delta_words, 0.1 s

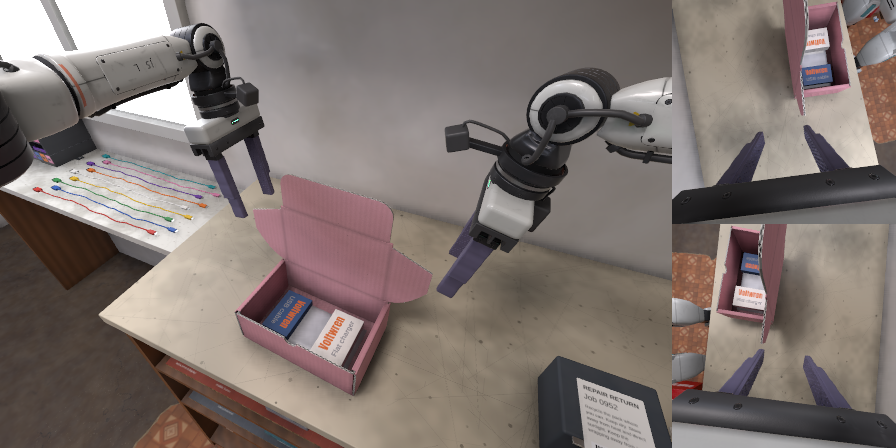R 178 366 328, -17 98 9, 45 0 89, 72. L -157 365 504, 18 98 -10, -46 0 -89, 72. Base. Camera 526, 0 65 76, 100 0 0

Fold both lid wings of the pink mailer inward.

R left 11 away 6 tipaway 0 L right 15 near 7 B500500500
